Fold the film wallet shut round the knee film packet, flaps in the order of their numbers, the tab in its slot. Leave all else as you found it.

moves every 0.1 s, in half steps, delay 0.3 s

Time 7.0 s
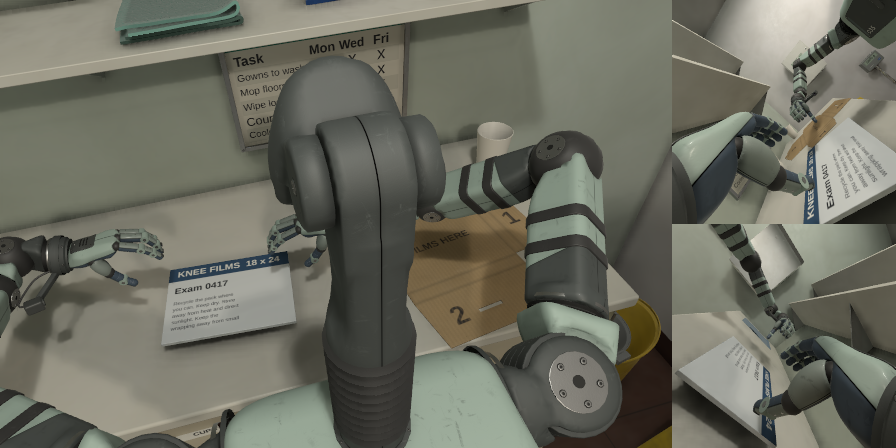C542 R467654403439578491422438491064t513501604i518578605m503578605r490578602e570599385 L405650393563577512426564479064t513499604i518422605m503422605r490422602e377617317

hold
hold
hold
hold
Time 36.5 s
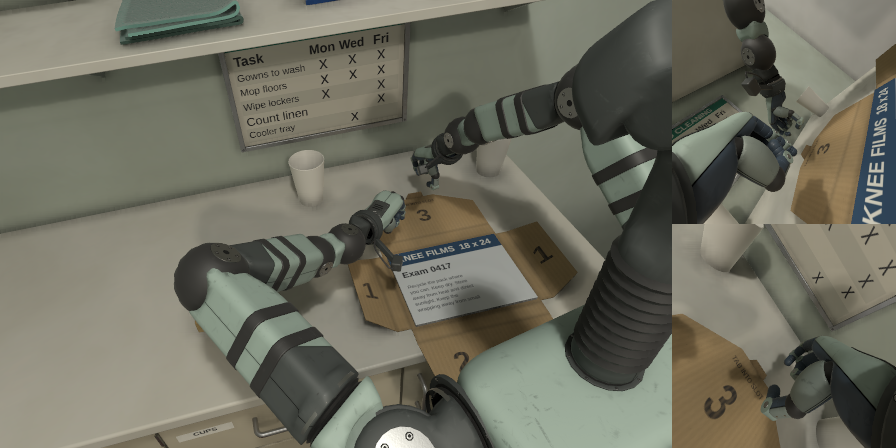C542 R538666468499600503462497593021t514516591i514563592m505537562r492534556e578578393 L521665435533579552458562434000t518463568i515460604m505464562r492466556e454607348

Rt497473488i504519493m500554499r499570509
Rt499487489i502510495
Rr501516492
Rt501498498r500506496
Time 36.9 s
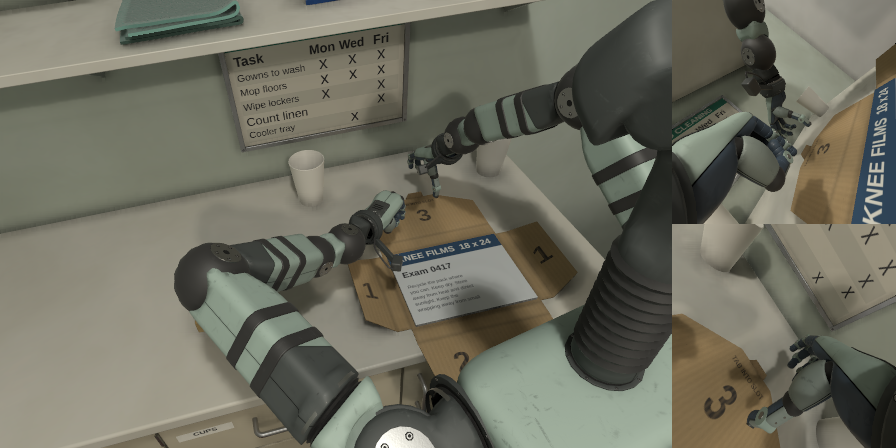C542 R538666468499600503462497593081t513482600i516600594m503582599r489566597e578578393 L521665435533579552458562434000t518463568i515460604m505464562r492466556e454607348

Lt500500501
Rm500501500r500501499 Lt499501513i498488503
Lt497514531i497470504
Lt496537534i498458500
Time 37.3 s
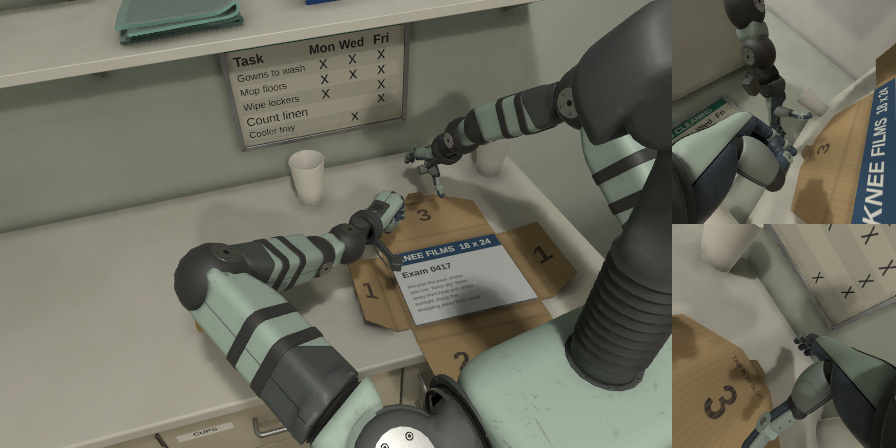C542 R538666468499600503462497593081t512469589i518610589m503610591r490610588e578578393 L521665435533579552458562434000t518463568i515460604m505464562r492466556e454607348

Lt497542522i500464496
Lt498534506
hold
Lt499507498
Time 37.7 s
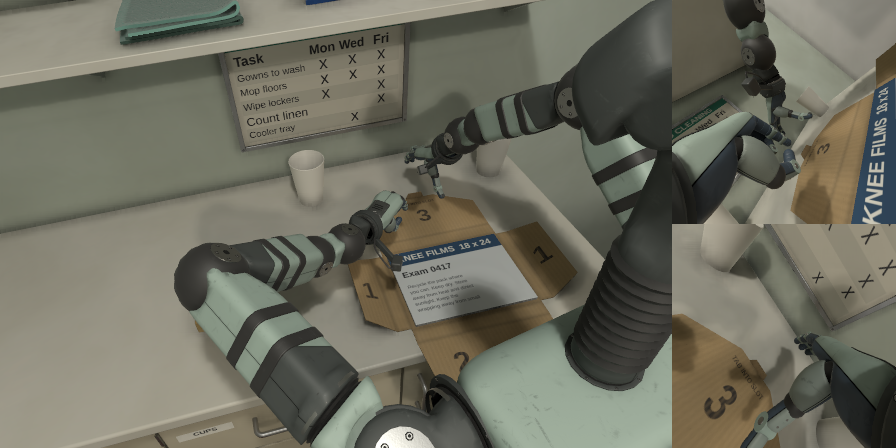C542 R538666468499600503462497593081t513469589i518610589m503611591r489611588e578578393 L521665435533579552458562434015t515476598i512432608m505464562r492466556e454607348

hold
hold
Lt500501500
Rm500499500
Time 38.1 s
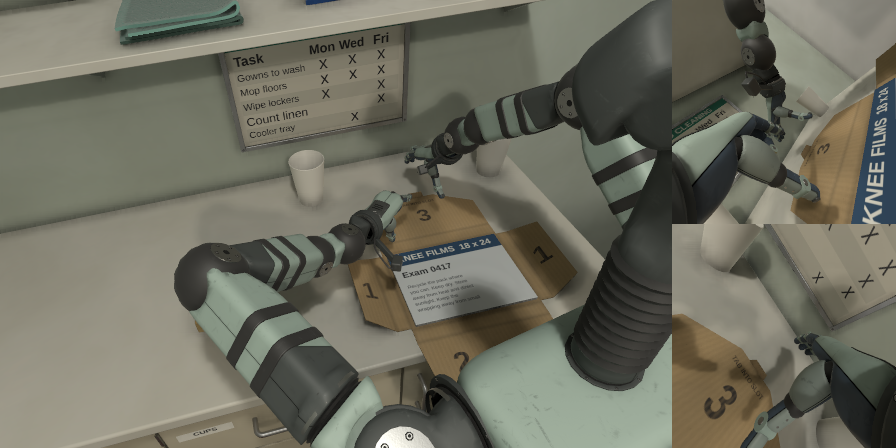C542 R538666468499600503462497593081t513469589i518610589m503611591r489611587e578578393 L521665435533579552458562434057t513509604i513415605m505464562r492466556e454607348

R502498481505492504500t500504503i500496503m500496503r500496503 L493492482502508501500
R502496453509480508500t500507506i500493506m500493506r500493506 L480480455503518499500
R501494435514474513500t500510508i500490508m500490508r500490508 L470472437503526497500e457496449
R500494428516472513500t500509507i500489508m500489508r500489508 L469470430506528496500
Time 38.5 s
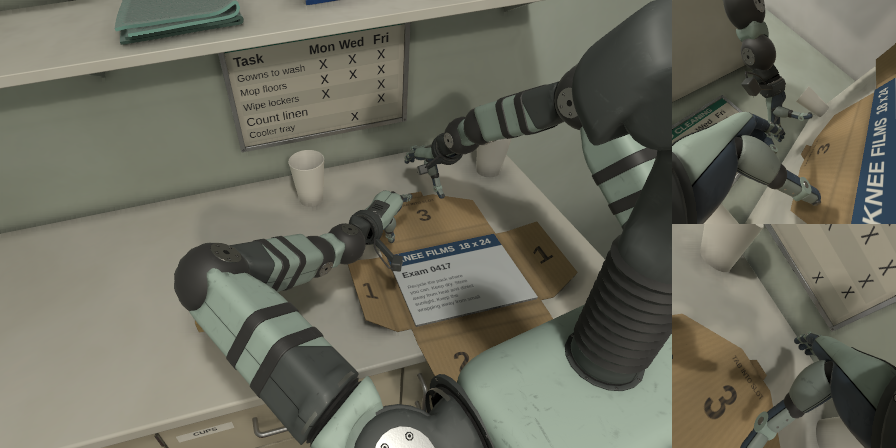C542 R538666468498600504462496592081t513469589i518610590m503610591r489611588e578578393 L521665435534579552457562434059t512511603i513415605m505464562r492466556e454607348

R501496431514472513500t500507504i500489507m500489507r500489507 L468478432505528498500
R503500436514472513500t500505503i500489507m500489507r500489506 L469486435503528497500
R503500436514472513500t500505503i500495503m500495503r500496503 L469492435502528496500
R504498434514472513500t500506503i500495503m500495502r500496502 L470498433502528496500
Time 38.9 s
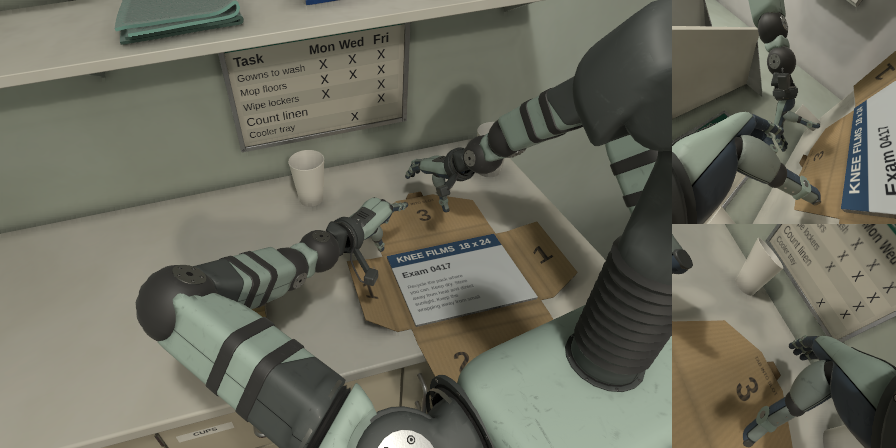C542 R538665455489599513445483582081t513479598i518598599m503599600r490599597e584571390 L515660422544576547448565445059t513511603i513415605m505464562r492466556e446606338

R502498434514470513500t500507503 L471504431503528497500
R502500434514470513500t500503501i500495502m500496501 L471508429503530497500
R503516442512474512500t500512502i500490503m500494501 L472516432502528496500
R502538453511478511500t500501501i500501500m500501500 L473526436502526494500
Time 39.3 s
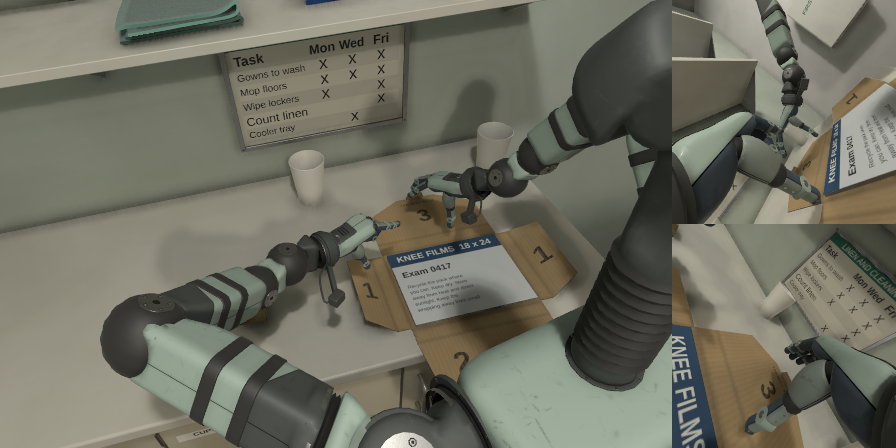C542 R538665442476595520432469566081t513486602i518590604m504590605r490591601e592569389 L508658408555574538439567457059t513511603i513415605m505464562r492466556e440606327

R503546468506486507500i500503499m500502500 L479546452503520493500
R502536486 L489566476503512493500
R502518496 L506556492502504494500
R503510499501498498500 L526528500502500496500
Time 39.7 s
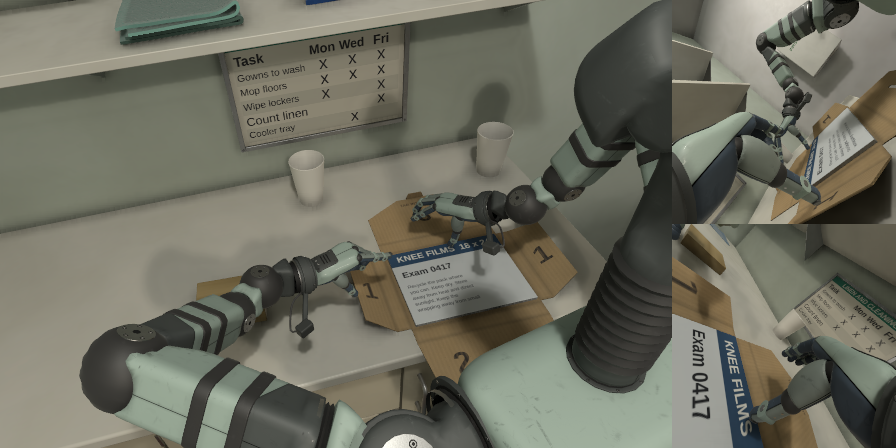C542 R538670430465591522424458550081t513492604i518586605m504587606r490590602e601575396 L503663393564571529435570472059t513511603i513415605m505464562r492466556e436609320

R503510499 L537504505
Rt501500500 L540492508
L538486508
L536480507
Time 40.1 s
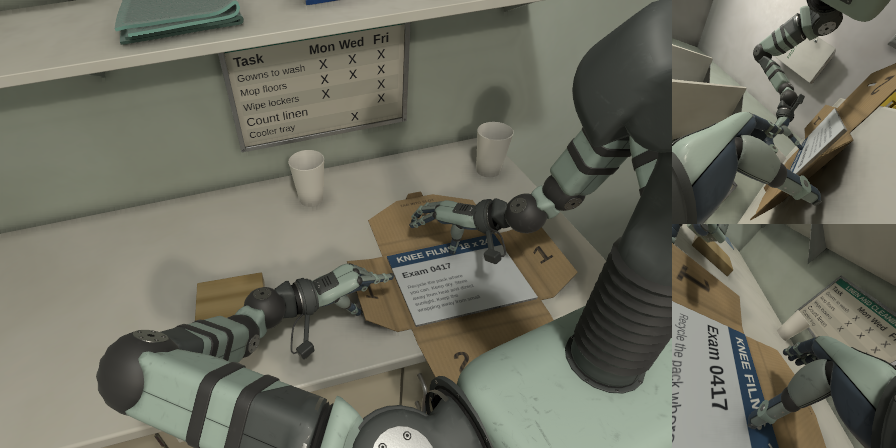C542 R537673430464591522423458548081t512490603i518587605m504589606r490590602e601579399 L505672391568568528437573475059t513511603i513415605m505464562r492466556e436616323

Rt501500500 L534474506499500502500
Rt502500500 L534470506e507484509
L538470508498500504500e508484512
L544472508498500506500e512482518
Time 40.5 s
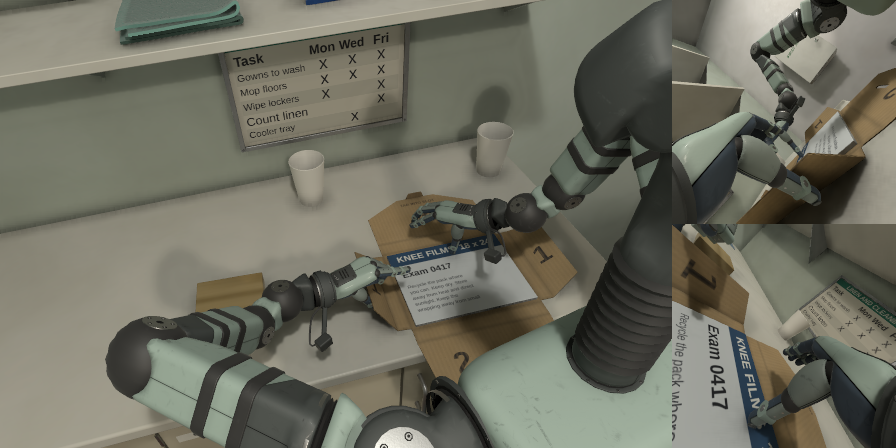C542 R538673430465591522423459548081t512490603i518587605m504589606r490590602e601579399 L513669393568568528437573475059t512511603i513415605m505464562r492466556e438615327

L551478509497500507500t501497501
L554486510496500509500t501496502
L554494510495500513500t501495502
Rt502499500 L554500510493500517500t501494502
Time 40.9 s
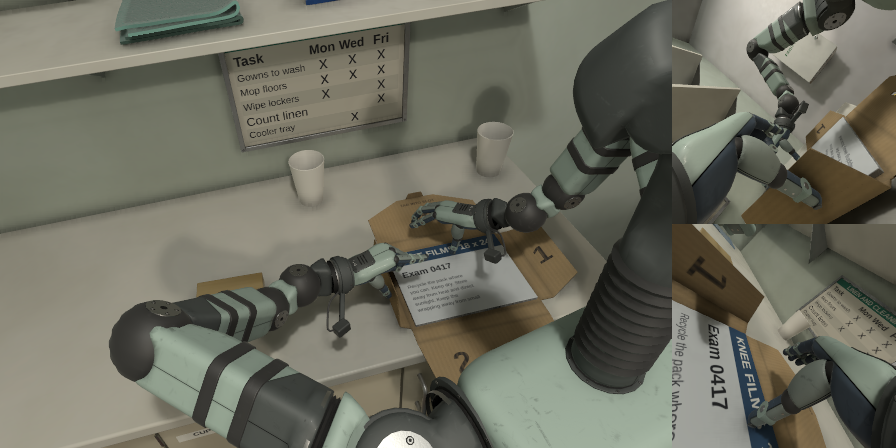C542 R538673430465591522423459548081t512490603i518587605m504589606r490590602e601579399 L521663395565571526434571474062t512514602i513415605m505464562r492466556e440611329

L552504511493500517500
L548508510495500517500
Rt502499499 L540516508495500517500t501497501
L534520508493500517500
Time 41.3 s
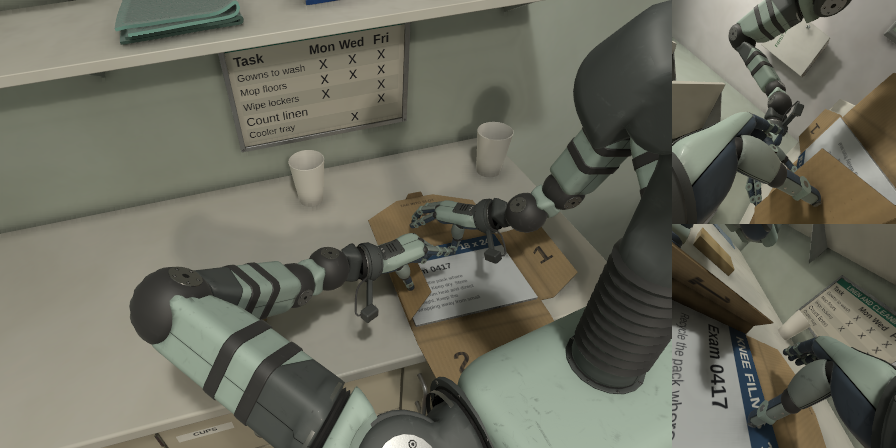C542 R538673430465591522423459548081t512491604i518587605m504589606r490590602e601578398 L532663397558578523427562471059t512511603i513415605m505464562r492466556e445604336

L524524506491500520500t501499501
Rt504499499 L516528503491502527500
R503484499 L510530502489504530500t501500500
R504444500501498503500 L506530501487504531500t500502500
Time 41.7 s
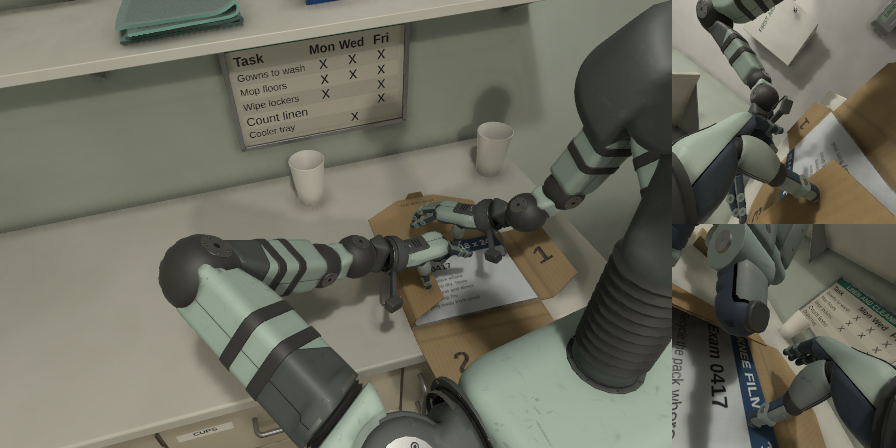C542 R538673430465591522423459548081t513491603i518587605m504589606r490590602e601579398 L539666399547586519420551468057t513508604i513414605m505464562r492466556e453599344

R523422501503492508500t501499501 L503526497489504532500t500503499
R555436497503482512500t499500501 L502524494491504531500t499504499
R579462499505474515500t498501501 L508524497491504531500t499504499
R585484504504470517500t497501500 L511526500489504532500t500504499
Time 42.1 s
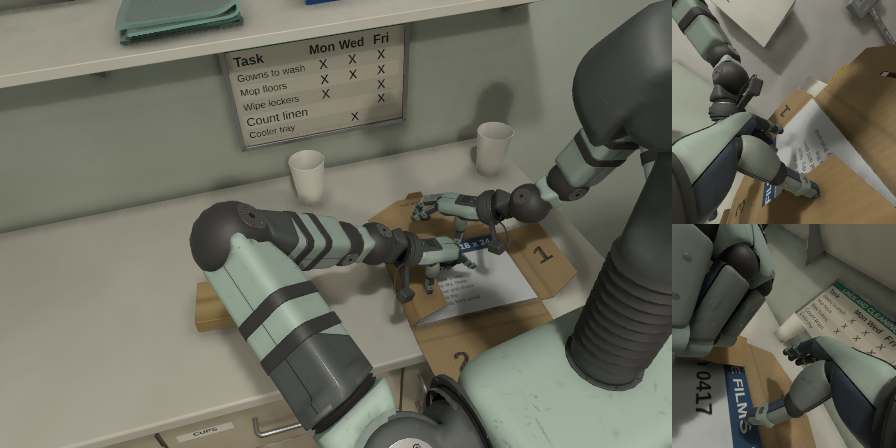C542 R539665430464591522423458547081t516490602i518587605m504589606r490590602e603575395 L540673400528596509410529467056t514507604i513414605m505464562r492466556e462592349

R585496504504468517500 L511526500489504532500t500504499e560486523
R584498503505468515500 L505528498491504531500
R582496500505468515500 L500522496493504521500
R581496499502468516500 L496514494496502509500
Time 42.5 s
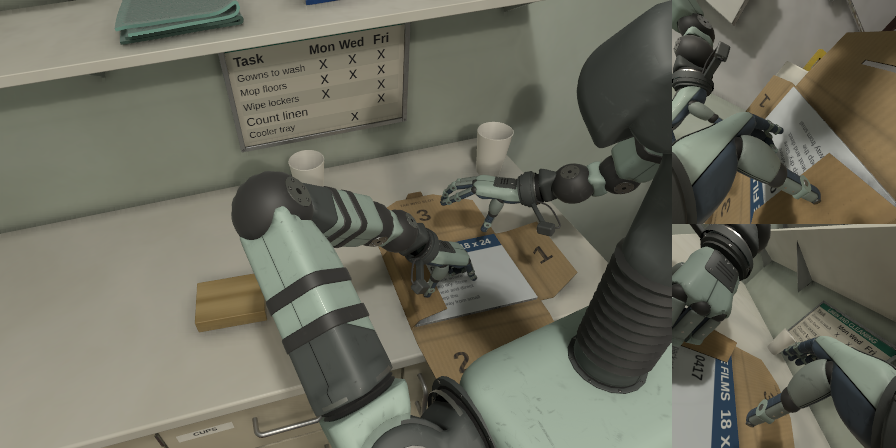C542 R555658430450585516420448531081t514490603i518587605m504589606r490590602e622575392 L542677399505600502405505469060t513511603i513414605m505464562r492466556e475586353

R581498499502468516500 Lt499499500
R580500501503468514500 Lt500499500i501498499
R582500500503468514500e569584490 L497512497
R581498500503468514500e578602481 Lt499498501
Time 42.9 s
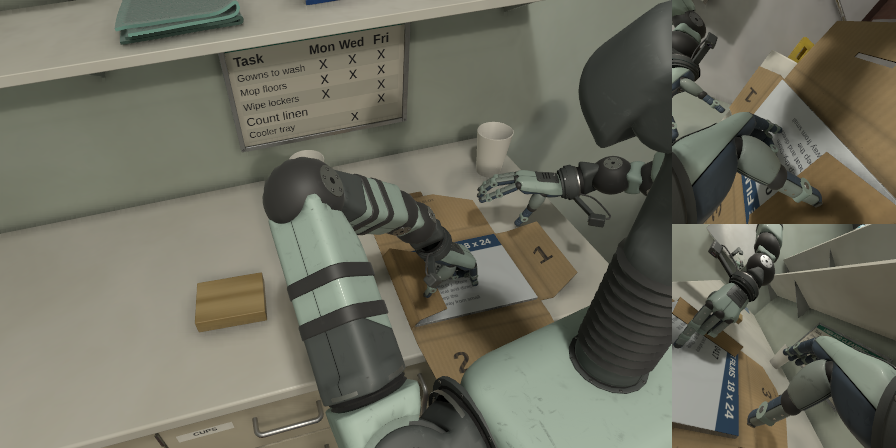C542 R572658431438578505422438511081t513490603i518587605m504589606r490590602e638585392 L542679399492600498405492471062t513512603i512412604m505464562r492466556e483583356

R564498499503476512500
R530500500 Lt499497501
hold
R494498498 Li501497499
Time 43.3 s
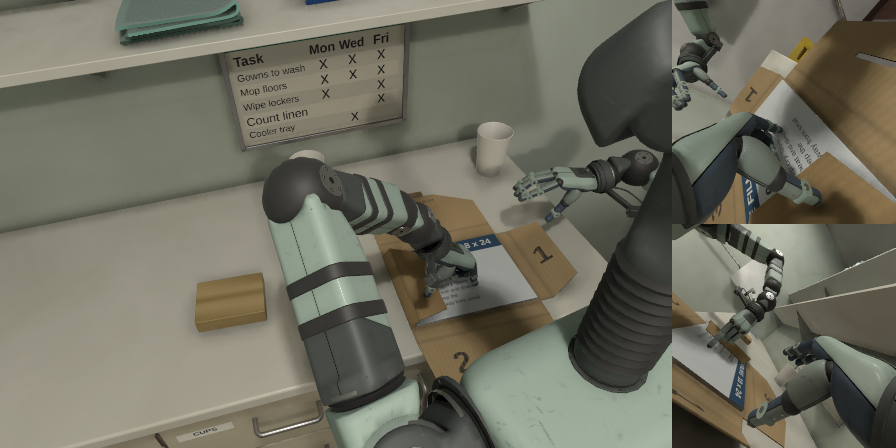C542 R590657431430571492429430492081t513490603i518587605m504589606r490590602e652602390 L542679400492600498405492471062t513512603i513412604m505464562r492466556e483583356

R497498497 Lt499497501
hold
Lt499497500
R499508497
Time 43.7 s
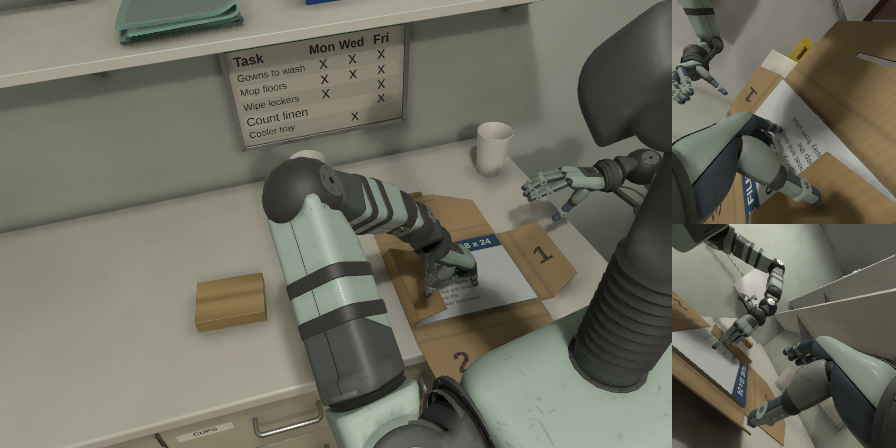C542 R592657431430570491430429490081t513490603i518587605m504589606r490590602e656608389 L542679399492600498405492471061t513511603i513411604m505464562r492466556e483583356

R494542498499500502500 L498510495
R493572497498500506500e508568506 L498508495
R487564495499500506500e508560497 Lt499496501
R475530492e502522501 Lt499495501
R462502488 Lt499494501
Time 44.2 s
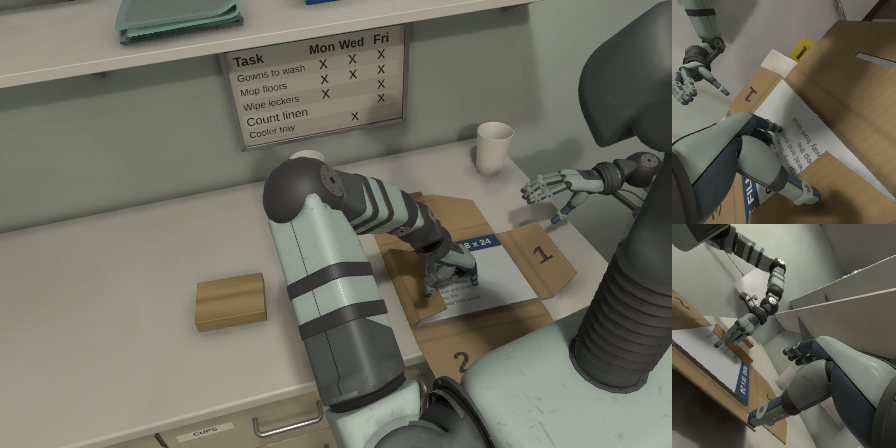C542 R592661431429570490431429490081t513490603i518587605m504589606r490590602e655611390 L542679399492600498405491471061t513511602i513411604m505464562r492466556e484583356

R459490489
R465486491 Lt500494501
R468480493 Lt500496501i501500500
R469474491499500497500
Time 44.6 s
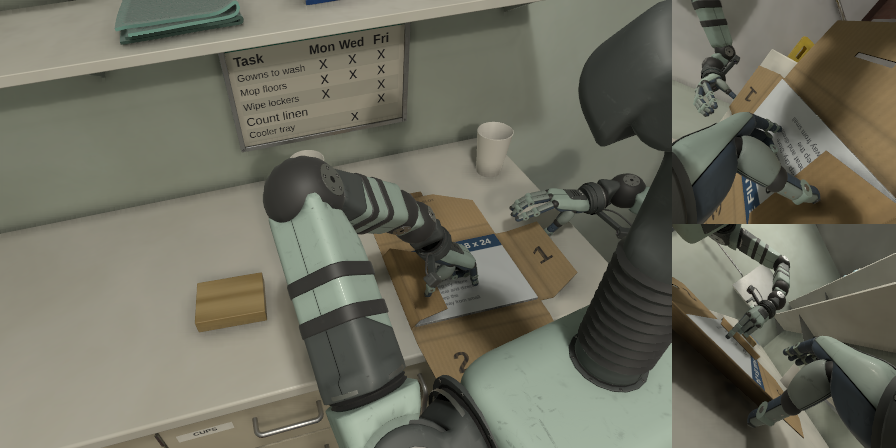C542 R587669430427568490433427491081t513490603i518587605m504589606r490590602e656617390 L542679399492600498405491471060t512510603i513410604m505464562r492466556e483583356

R467470490500500496500
R461470490502500496500 Lt500497501i501500500
R456474490502500496500 Lt500497500
R451478488501500494500t500503501
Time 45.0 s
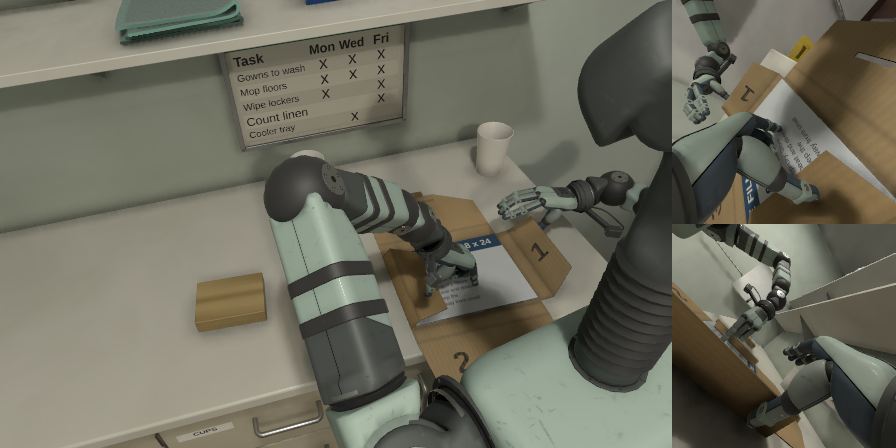C542 R580666429428568490432427491081t513489603i518587605m504589606r490590602e653611392 L542679399491600498405491471059t513509603i513411604m505464562r492466556e484583356

R446484488500500489500t500504501
R445492487502500486500t500505501
R446498488503500484500t500505501
R449502487503500482500t500504501 Li501500499
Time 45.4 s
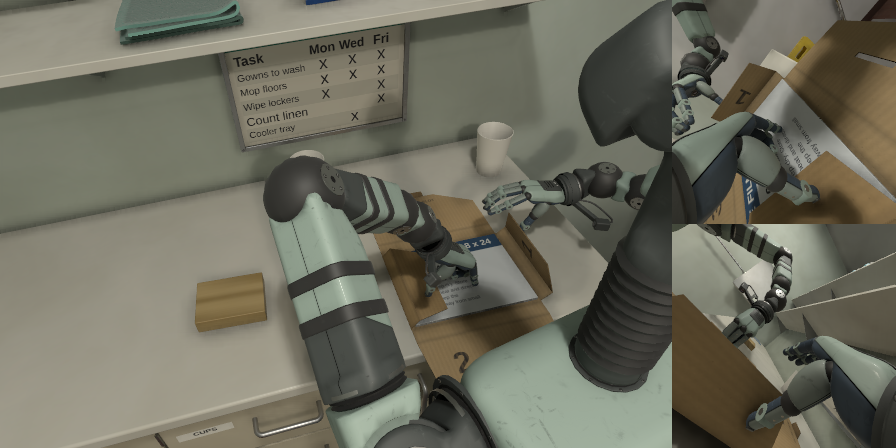C542 R571661427430571490429430490081t513487602i518587605m504589606r490590602e649603393 L542679399492600498405491471059t513509603i513411604m505464562r492466556e484583356

R451508488503500482500t500503500 Li501500499
R456512490503500482500t500503500
R463518491502500481500 Li501499499
R473522493502500481500t501502501 Lt501498501i501499499
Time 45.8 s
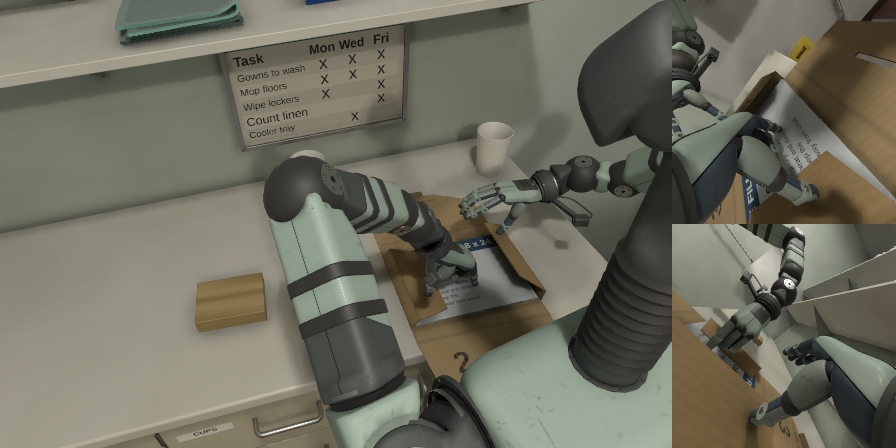C542 R560660425440579491422439489081t513491603i518587605m504589606r490590602e641594396 L542679399491600498405491471058t513508603i513411604m505464562r492466556e484583356

R483526495503500482500 Li501498499
R491528496504502480500
R496528498502502479500 Li501497498
R501522498503500484500 Li501497498
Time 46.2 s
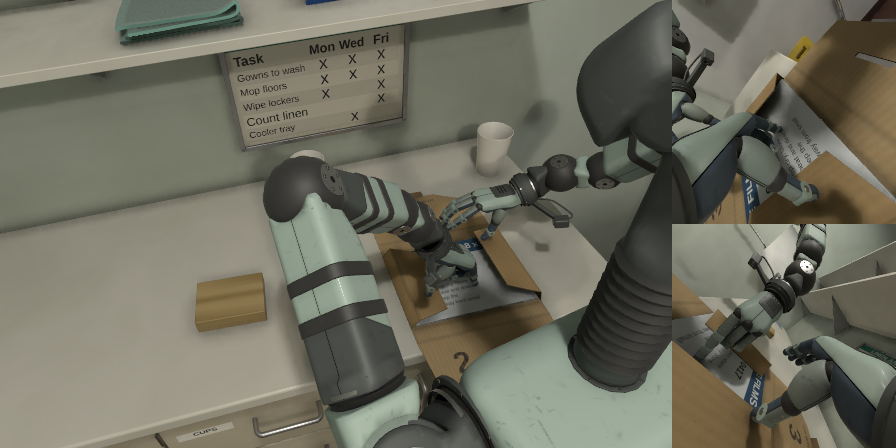C542 R553664423451587493414451488081t513494603i518587605m504589606r490590602e631588398 L542679399491600498405491471058t513508603i513411604m505464562r492466556e484583356

Lt501498500i501496498
Rt500498499 Lt501498500
Li500496498
Lt501498501
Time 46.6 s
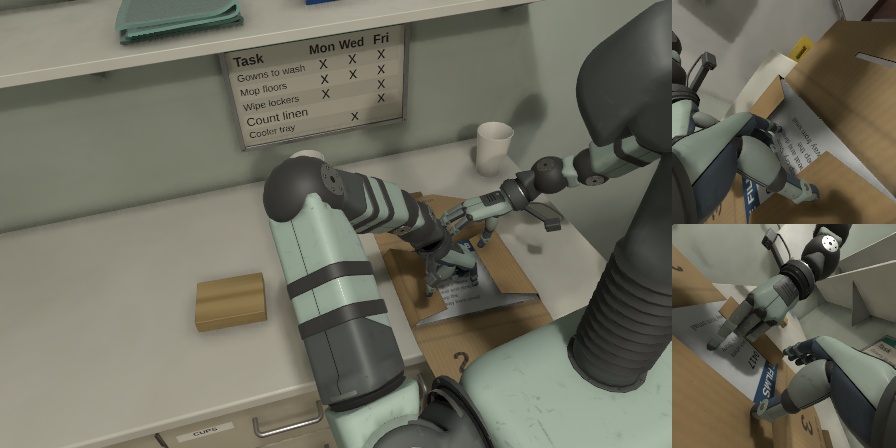C542 R552670423464593495408463488079t513496604i518587605m504589606r490590602e624585399 L542679399491600498405491471058t513508603i513411604m505464562r492466556e484583356

Li500496498
R498500499
hold
R496500498 Lt502498500
hold
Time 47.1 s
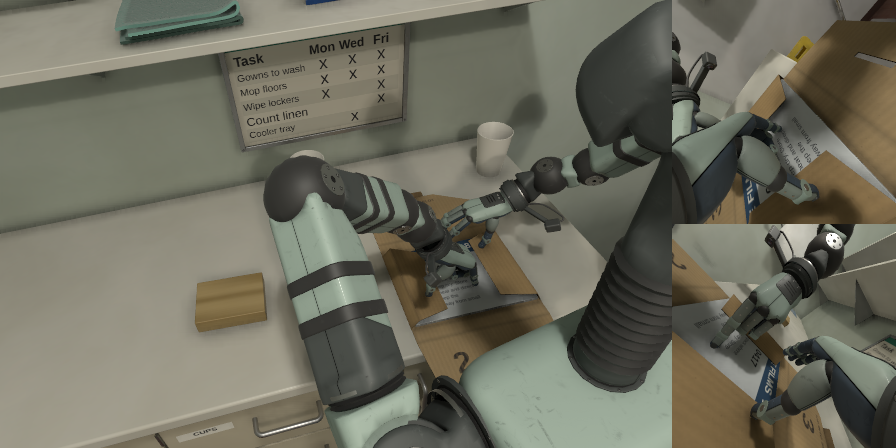C542 R552670423464593495408464487079t513496604i518587605m504589606r490590602e624585399 L542679399491600498405491471058t513508603i513410603m505464562r492466556e484583356

R498500499 Li501495497
hold
hold
Lt502499500
Rt499499500
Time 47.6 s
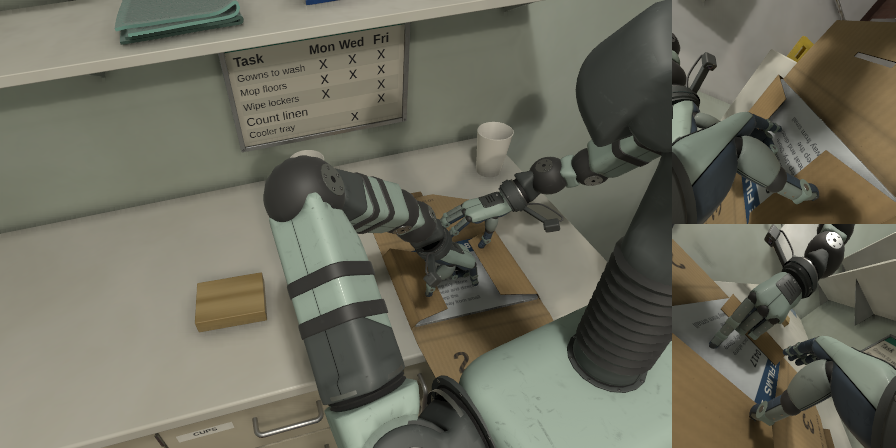C542 R552670423464593495408464487080t514495603i518587605m504589606r490590602e624585399 L542679399491600498405491471058t513508603i513410603m505464562r492466556e484583356

L500508496
Rt498499500
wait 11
Li500497497
Li500497498
hold
Li500499500
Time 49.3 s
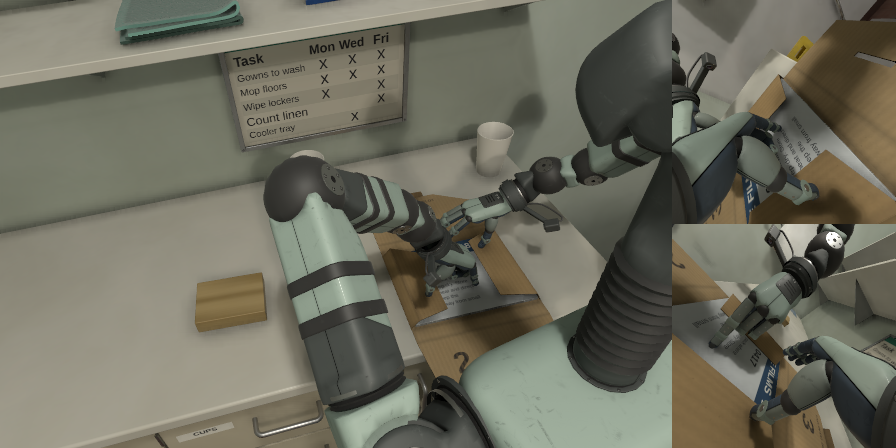C542 R552670423464593495408464487080t513495604i518587605m504589606r490590602e624585399 L542679399491600498405491471059t513508603i513409603m505464562r492466556e484583356

Li500500501
Li500501501
Li500502501
Li500503501
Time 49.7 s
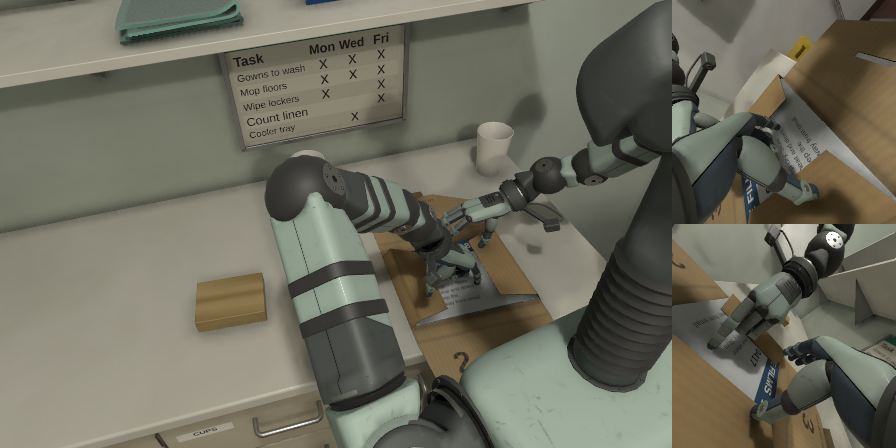C542 R552670423464593495408464487080t513495604i518587605m504589606r490590602e624585399 L542679400491600497405490471060t513508603i513407602m505464562r492466556e484583356

Li500504501
R496502498499500497500t498502500i500499500m500498499r500497500 Li500504502
R486508498501498487500t498498499i500503499m500501499r500501500 Lt502498500i500505502
R476514496503496477500t499494499i500507497m500506498r500505498 Li500505502
R474518495505494472500t499491497i500513494m500509496r500509496 Li500505502
R479518493505494472500t501490495i500513493m500511494r500509495 Li500506502
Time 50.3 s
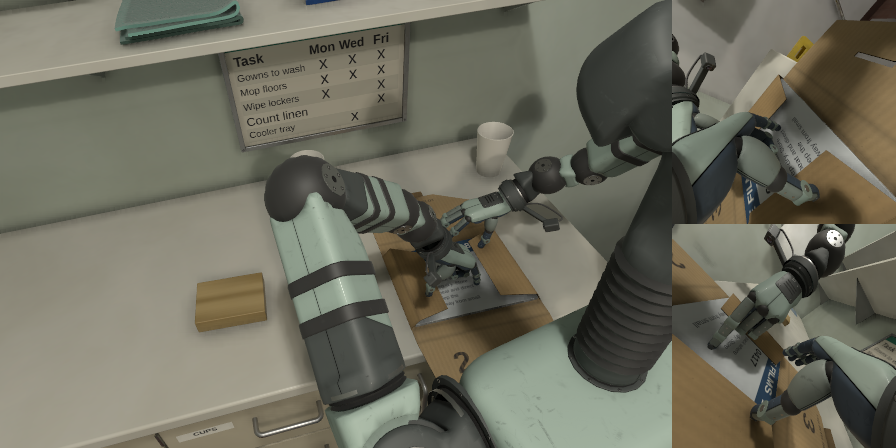C542 R551671423466594495407466488078t513496604i517585605m504588605r490588602e624585399 L542679400491600498405491471060t513508603i513408602m505464562r492466556e484583356

R483520493505494474500t502489492i500513492m500511493r500508495
R486518492503496477500t498489489i500513490m500511492r500508494
R488516493503496482500t497490488m500510492r500510492 Li500507502
R490514493504496486500t500491489i500507492m500507494r500509493
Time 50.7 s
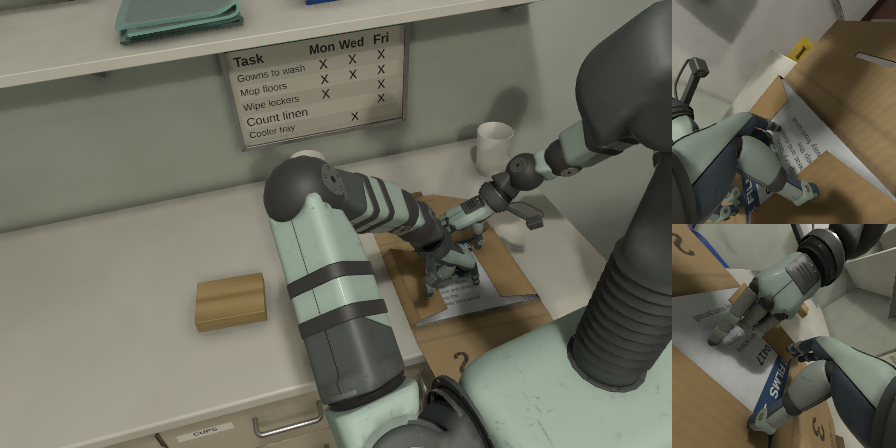C542 R547675423486599498403485483081t512486600i517596601m503598600r490598597e611580399 L542679399491600498405491471059t514507602i512409603m505464562r492466556e484583356

R492512494502496490500i500505495r500506495
R491510496501498494500t513489490 Li501507503
R494514498502500496500t511491491
R499514497502500496500t515493492 L496502494502500496500i501508502
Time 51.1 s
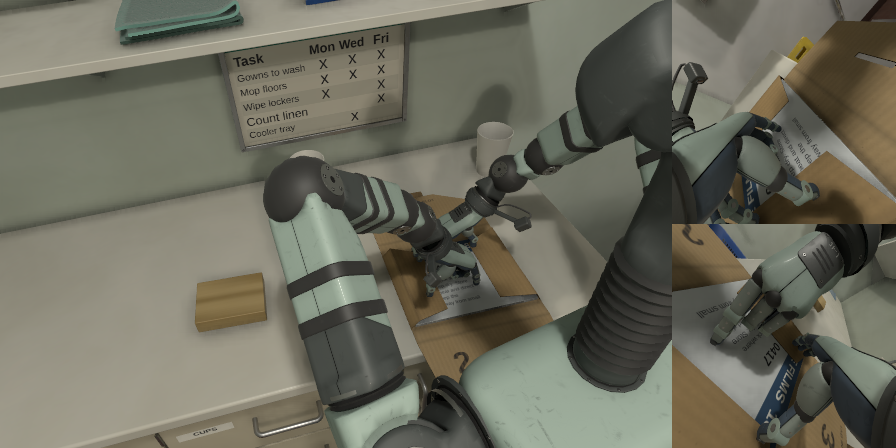C542 R545678422498600500402498480081t501485596i517608591m503610591r489609589e602578398 L542679399492600498405491471058t514508602i512409603m505464562r492466556e484583356

R501514498t517494493 L492480488504500484500t501499500
Rt519493493 L486458483507498473500
Rt520493492m500499502 L481448479510496467500t499503501i500497500
Rt521494491 L478454469512496466500t498504501i499494499
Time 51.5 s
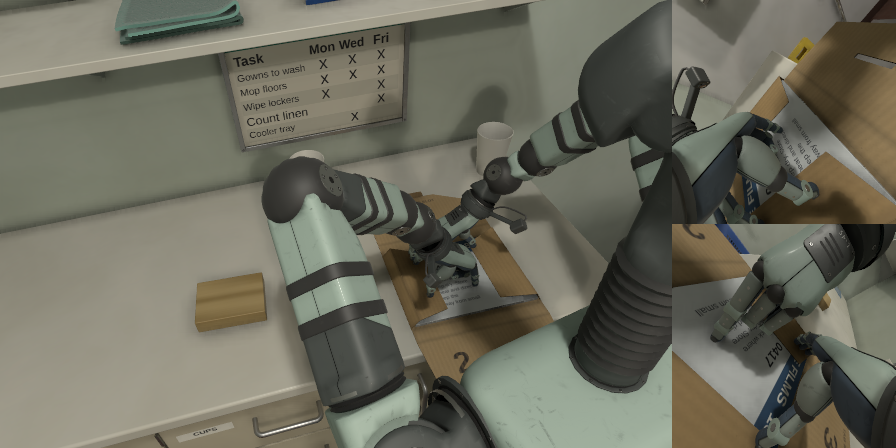C542 R544679421501600501402501479081t500480595i517610590m503611589r489611588e599578398 L542679399493600499404493471055t514507603i513415605m505464562r492466556e483583356

Rt514495492m498500503 L473470456511496468500
Rt511493491 L466482447511496468500i500498499
R501512494t509491490 L461490438511494468500
Rt507490489 L459494437511494468500
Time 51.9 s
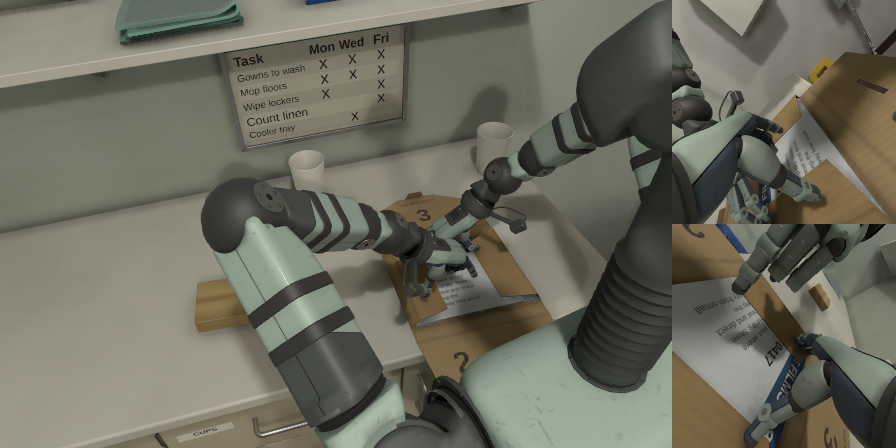C542 R544680422500600501402500479081t514477593i517610590m505611589r489611588e599578398 L539669394516598506407518469060t513510603i513412604m505464562r492466556e468583347

Rt504490489m498499503 L459496437511494468500
Rt503491489m498499503 L461496438513494469500
Rt502491489 L461496438513492469500
Rt501492490 L461496438511494468500
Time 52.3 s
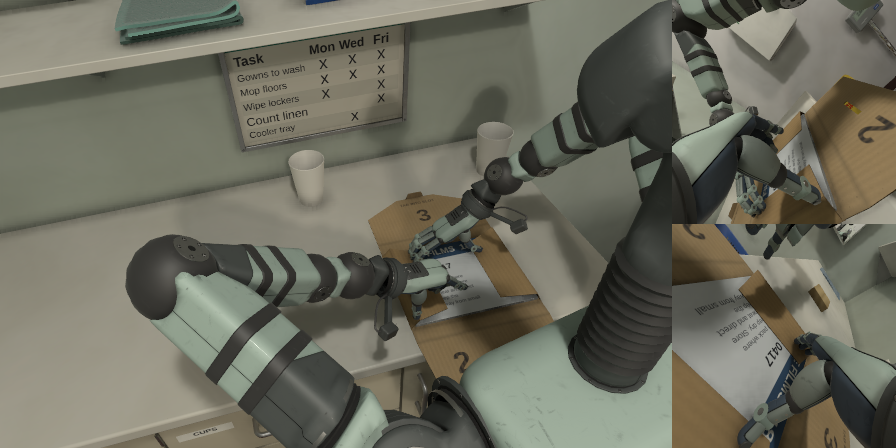C542 R544680422499600501402499479081t519473591i517610590m504611590r489611588e599578398 L532667381538591516415541467059t513511603i513415605m505464562r492466556e450590334

Rt500492490m498499503 L459498437511494468500
L465498444512494472500e469560400
Rt500494492 L480498465507496483500e485538437
Le496514479
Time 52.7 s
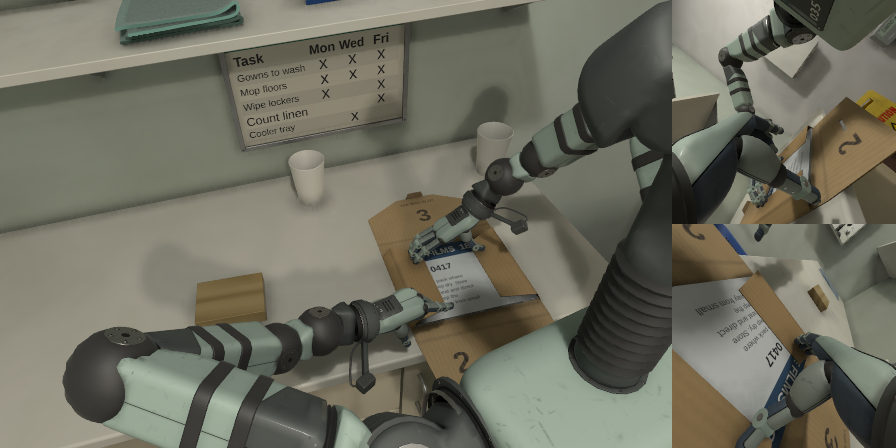C542 R544680421498600500402499479081t517469588i517610590m503611590r489611588e600579399 L524666368557578526429562468059t513511603i513415605m505464562r492466556e436603315

Rt500494493m499498503
hold
Rt500495493m499497503
Rm499496503
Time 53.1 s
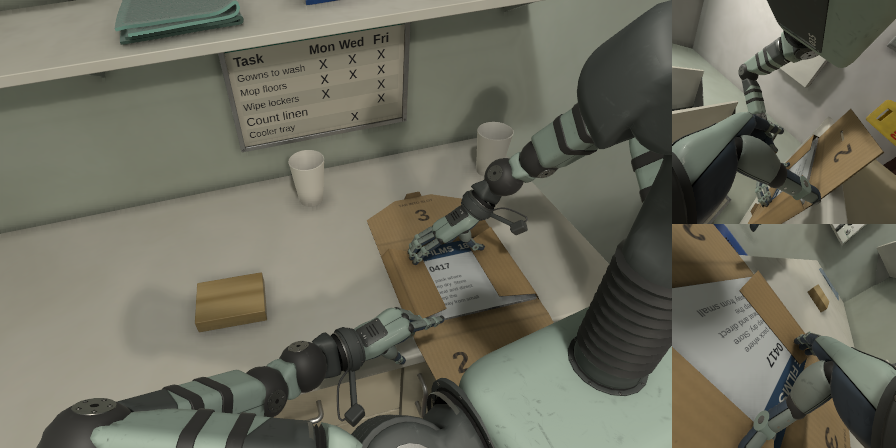C542 R544680421499600500402499479081t516468588i517610590m503612591r489611588e600579399 L521665362563571531436571469059t513511603i513415605m505464562r492466556e432612301

Rt499495493 L497500501
Rm499496503
Rm499496503 L499502502
hold
